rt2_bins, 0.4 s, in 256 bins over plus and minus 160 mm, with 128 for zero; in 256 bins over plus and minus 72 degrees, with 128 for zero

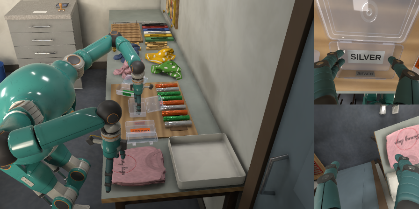R 475 -380 221, 0 0 -100, 0 100 0, 126, tips 0 -75 146, 12 74 147, -12 74 147. L 424 281 38, 0 -2 -100, 24 -97 2, 105, tips 0 61 147, 12 -62 147, -12 -61 147. Base. Camera 695 -1035 933, -10 83 -55, 99 14 2

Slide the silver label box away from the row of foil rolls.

0 128 128 128 128 128 128 0 128 128 128 128 128 128 128 128 128 127 128 129 128 128 128 83 128 114 129 128 139 130 128 139 130 128 128 128
